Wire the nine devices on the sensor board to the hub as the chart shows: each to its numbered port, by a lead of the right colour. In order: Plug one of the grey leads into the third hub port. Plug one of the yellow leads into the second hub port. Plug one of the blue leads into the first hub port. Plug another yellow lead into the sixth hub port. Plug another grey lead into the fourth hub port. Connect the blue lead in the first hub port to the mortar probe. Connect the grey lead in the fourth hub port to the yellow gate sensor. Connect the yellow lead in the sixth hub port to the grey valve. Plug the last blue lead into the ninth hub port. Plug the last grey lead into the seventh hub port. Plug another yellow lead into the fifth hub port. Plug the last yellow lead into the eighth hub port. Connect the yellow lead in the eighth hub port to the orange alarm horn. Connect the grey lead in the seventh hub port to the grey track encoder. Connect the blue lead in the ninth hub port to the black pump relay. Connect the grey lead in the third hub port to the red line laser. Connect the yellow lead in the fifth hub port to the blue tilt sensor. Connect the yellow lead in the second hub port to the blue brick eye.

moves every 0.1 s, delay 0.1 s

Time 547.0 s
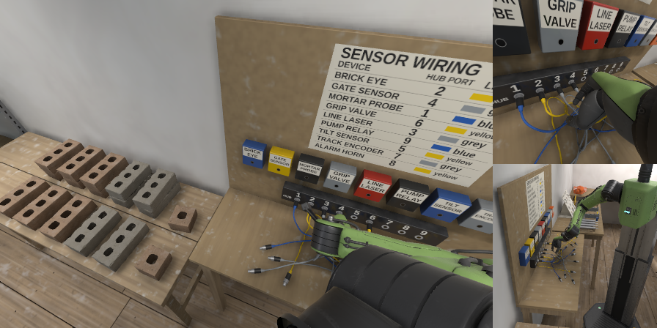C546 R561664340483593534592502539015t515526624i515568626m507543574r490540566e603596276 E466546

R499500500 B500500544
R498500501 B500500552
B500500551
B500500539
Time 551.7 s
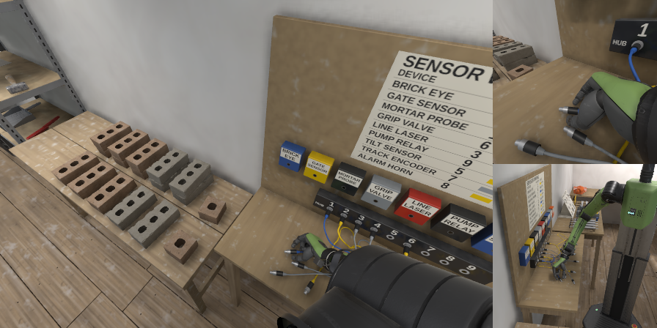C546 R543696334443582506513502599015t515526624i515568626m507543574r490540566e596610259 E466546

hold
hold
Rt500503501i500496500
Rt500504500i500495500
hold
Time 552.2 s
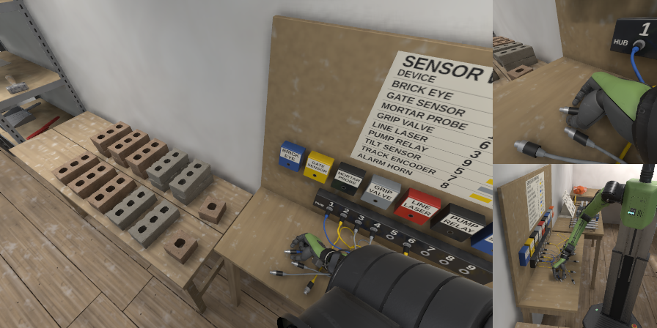C546 R542696335443582507513501599013t515526625i515566626m507543574r490540566e595610260 E466546

R501502498t500506500i500494500
Ri500494500
Ri501494500
Rt500505500i501492499
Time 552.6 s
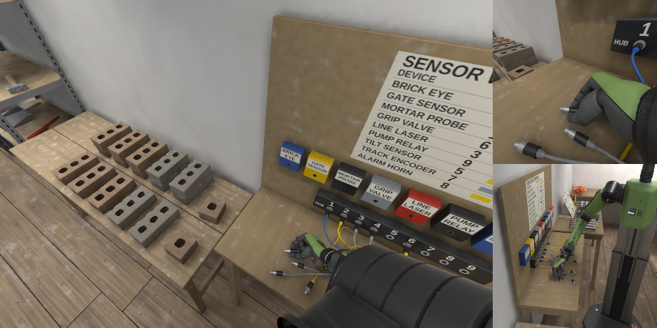C546 R542696335443582507513501599005t515532625i516561626m507543574r490540566e595610260 E466546

Rt500500499
Rt500511497i501487496m500500499r500500499
Rt501521492i503478490m500500497r500500497
R501501497t503530488i505471486
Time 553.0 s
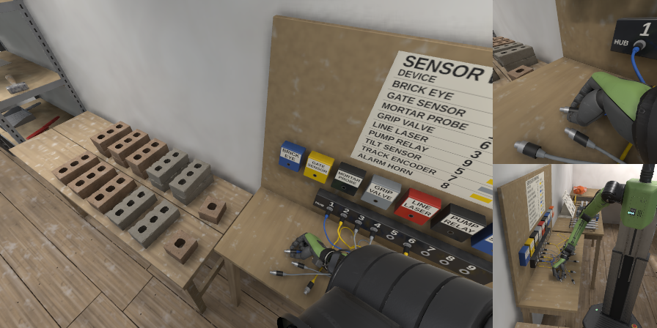C546 R542696335443582507513501599003t515532624i516558626m507543574r490540565e595610259 E466546

R502497498i505473487m500500497r500500497
R502492499t503529488m500500497r500500497
R500488500498499500500t502522492i503480492m500500497
R500487500t502514496i501487496m500500497r500500497
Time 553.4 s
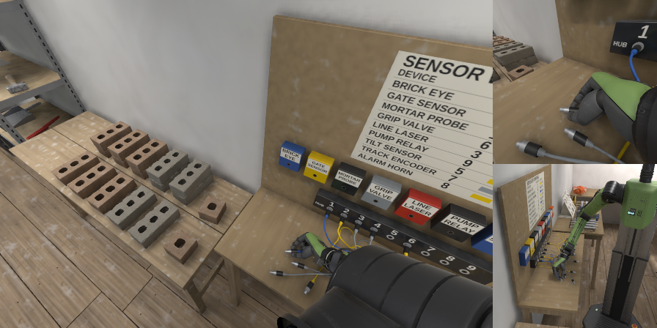C546 R542694334443582505513503599002t515534624i517558626m507543570r490540561e597609260 E466546

R500487500498499500500m500500497r500501497
R500489499m500500497
R500494500i502486495m500500497r500501498
hold
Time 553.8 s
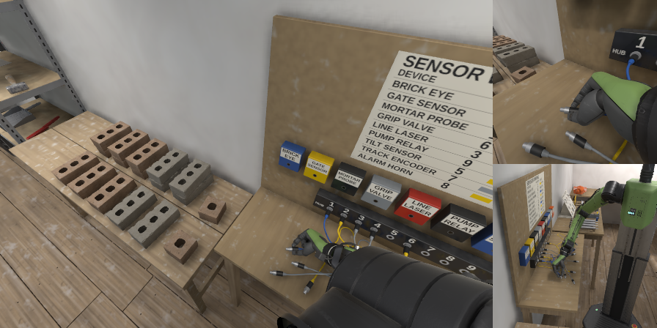C546 R542689334443582503512505599003t515533625i516558626m507544566r490541558e601604263 E466546

Rm500501498r500501498
hold
R499499500500500500500t503517494i503485494m500501498r500501499
R498495503498503501500t503518494i503484494r500501500
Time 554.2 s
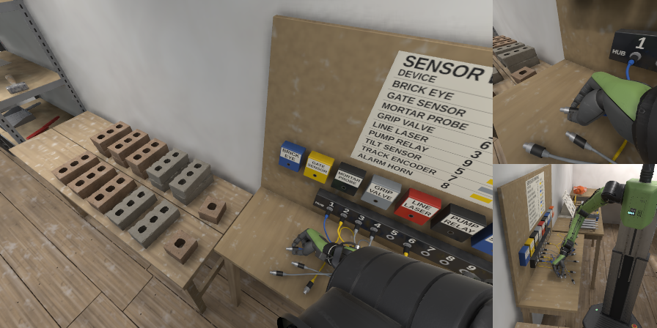C546 R543689334443582502512505599003t515533625i516558626m507545564r490542556e601603263 E466546

R497491507496507501500
R494489510495511501500
R492487511494514502500i502483493
R491485512495516503500
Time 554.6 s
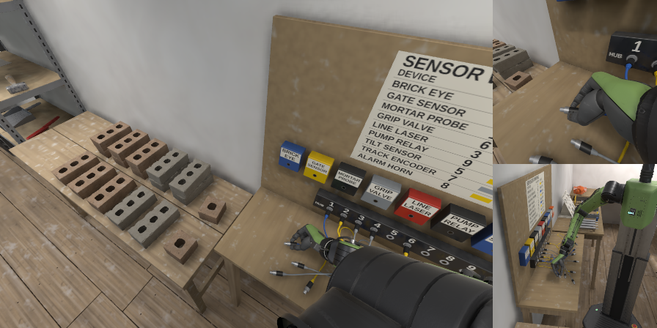C546 R540684338442581506527512596003t515533625i516558626m507545563r490543556e602602266 E466546

R491484513496517503500t504522492i504480492
R490484513496517503500t504525490i504477490
R489486512497518504500t504529487i504473487
R487487511498517504500t505531486i501470484
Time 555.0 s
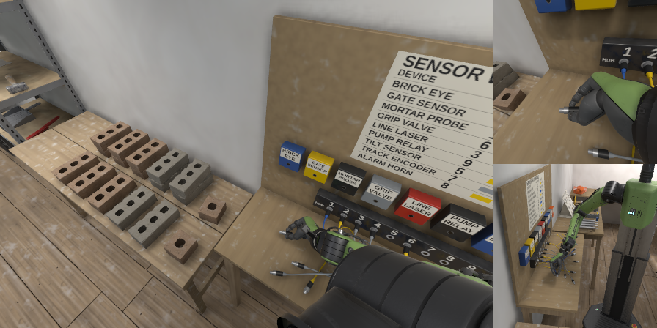C546 R537678343441579515547519586002t514534624i520558626m507545563r490543556e601603268 E466546

R487487511498517504500t507533484i503466481
R488488510498516504500t508532485i505468483
R490489509499514504500t508525490i504476489m500501499r500501499
R492491508499511503500t507517494i502483493
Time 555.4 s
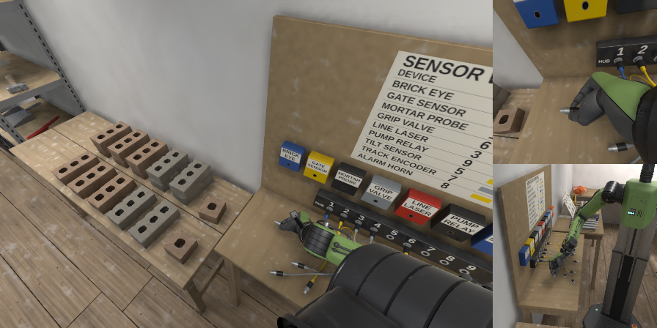C546 R531673348441576527565525572002t513534624i516558626m507545563r490543556e596609268 E466546

R493493506499508502500i503484494
R496496503499505502500
R498498501500502501500t502517494m500499501r500499500
hold
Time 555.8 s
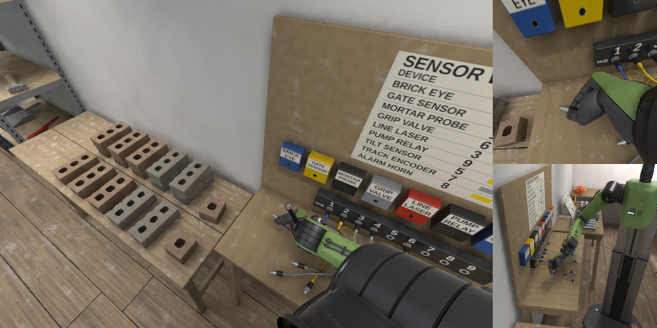C546 R529670351442574533572528564003t518534624i517559626m507546562r490544555e592613269 E466546

hold
hold
hold
hold
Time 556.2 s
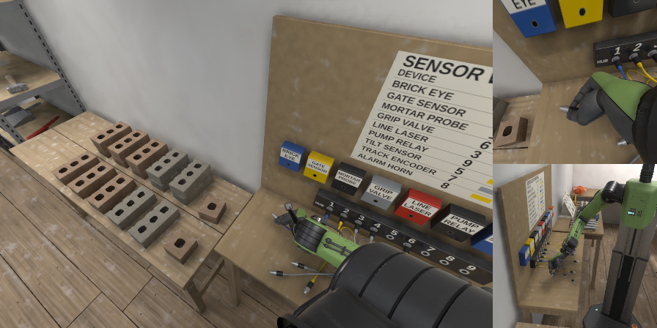C546 R529670351442574532571528564003t517534624i517559626m507545563r490543555e591613269 E466546

R500501500
hold
hold
hold
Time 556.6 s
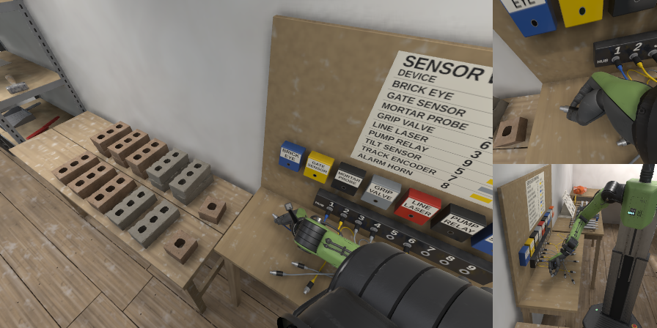C546 R529671351442574532571528564003t517534624i517559626m507545563r490543555e591613269 E466546

hold
hold
R500498500
R500492500e500493500
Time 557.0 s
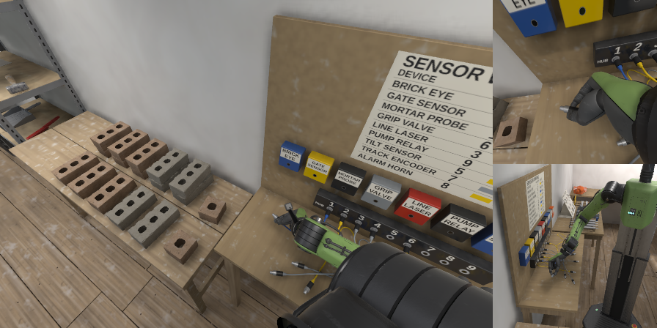C546 R529670351442574532571528564003t517534624i517559626m507545563r490543555e591613269 E466546

R500484500e499485500
R499478500e500479500
R499477500e500478501
R500479500e500479500
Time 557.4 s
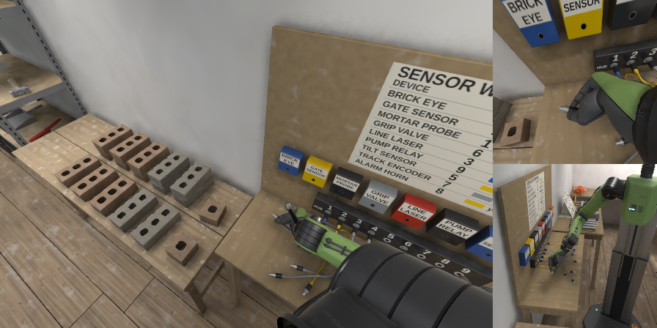C546 R529670351442574533571528564003t517534624i517559626m507545563r490543555e592614269 E466546

R500485500e498483499
Ri502482493
hold
R500500500
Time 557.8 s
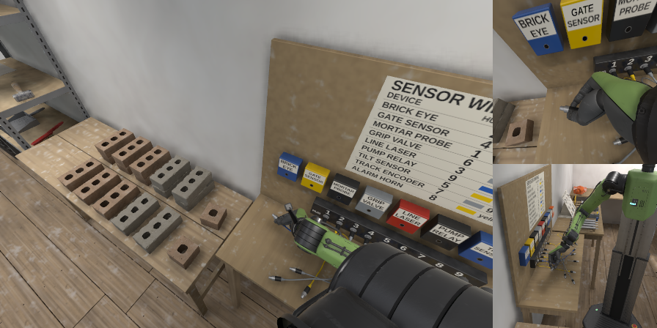C546 R529671351442574532571528564003t517534624i517559626m507545563r490543555e591614269 E466546

hold
hold
hold
hold
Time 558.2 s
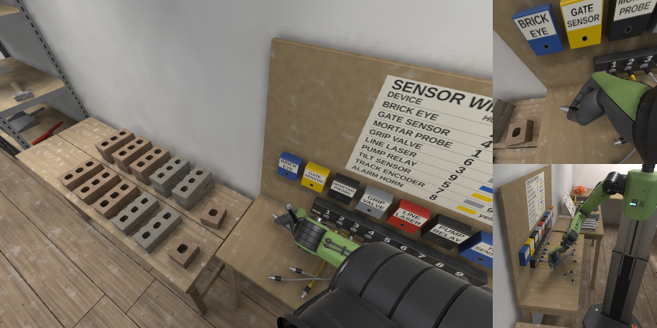C546 R529671351442574532571528564003t517534624i516559626m507545563r490543555e591613269 E466546

hold
B495500492
B486500476
B476501458
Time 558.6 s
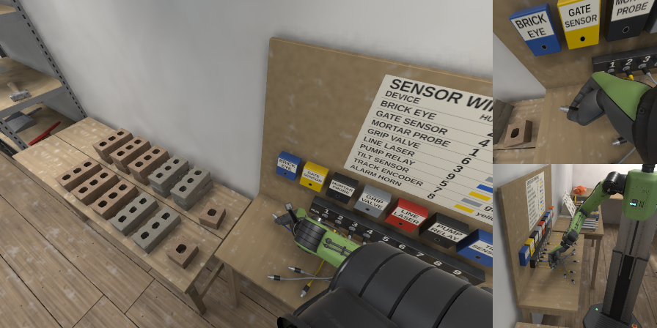C546 R530671350442575532572528564003t517534624i516559626m507545563r490543555e592613269 E466546

R504498496t501517494 B469502444
B465502438
B464502439
B467502444
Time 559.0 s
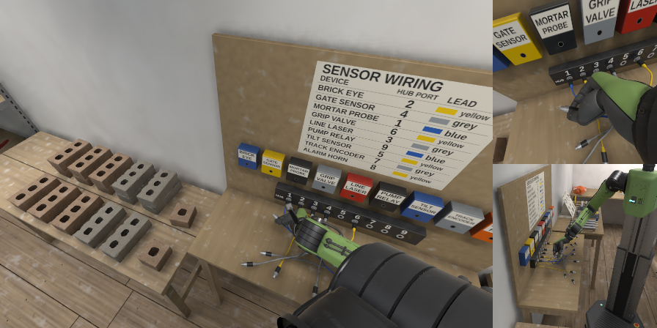C546 R529671351441574532571528564003t517534624i516559626m507545563r490543555e588613272 E466546

B474501454
B483501472
B493500489
R497501503
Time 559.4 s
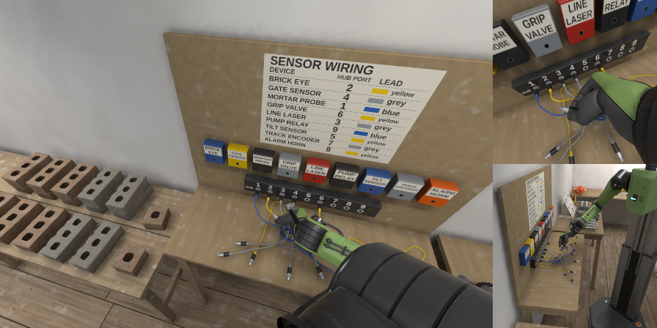C545 R529670351441574533571528564003t517534624i516559626m507545563r490543555e591613270 E466546

R496501503
hold
hold
hold
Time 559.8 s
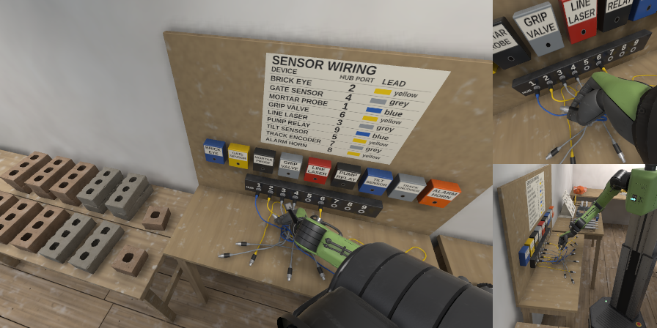C546 R529671351442574532572528564003t517534624i516559626m507545563r490543555e592613268 E466546

hold
hold
hold
hold
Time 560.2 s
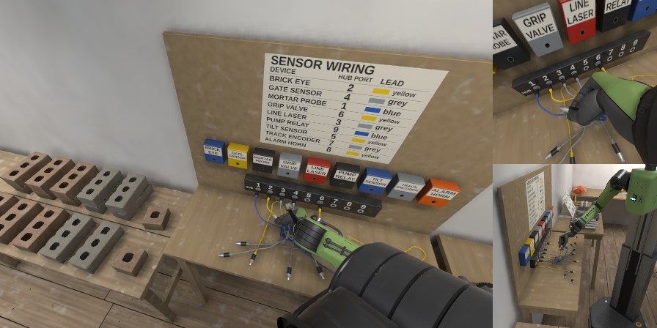C546 R529671351442574532571528564003t517534624i516559626m507545563r490543555e591613268 E466546

hold
hold
hold
hold
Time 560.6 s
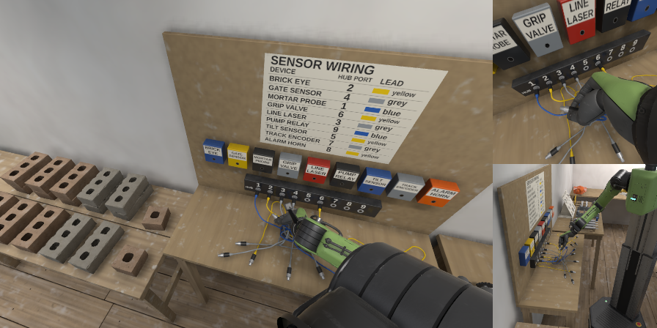C546 R529670351442574532571528564003t517534624i516559626m507545563r490543555e591613269 E466546

hold
hold
Rt500517494
hold
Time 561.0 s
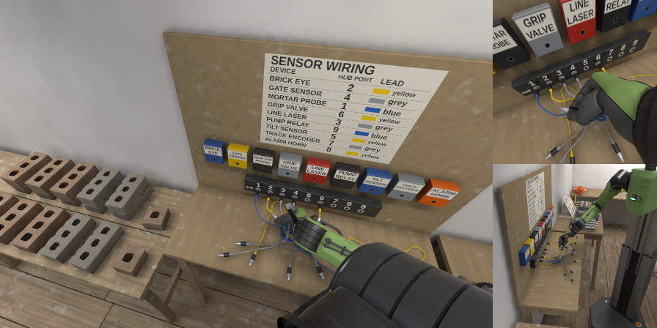C546 R529670351442574532571528564003t516534624i516559626m507545563r490543555e591613269 E466546

hold
hold
hold
hold
